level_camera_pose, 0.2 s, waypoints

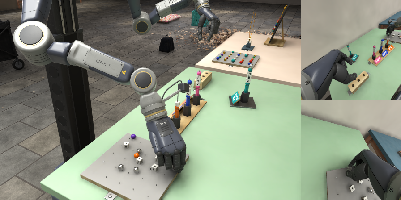R 69 471 522, 13 99 5, 39 0 -92, 5, tips 16 32 125, 15 61 126, 6 43 74, -9 40 66, -21 39 59. L 241 282 1130, -21 91 -36, -63 15 76, 18, tips 15 -23 124, 15 -71 126, 6 -43 74, -10 -40 66, -21 -39 59. Base. Camera 487, 0 47 88, 100 0 0
R517618381513599505539500408005t500500500i500500500m500500500r500500500l500500500 L560571532479591464437515576018t500500500i500500500m500500500r500500500l500500500 B500500500

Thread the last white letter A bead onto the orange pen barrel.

R517618381513599505538499408000t499503499i501495500m500500498r500501499l500500499 L560571532479591464437515576019i500501499 B501500500
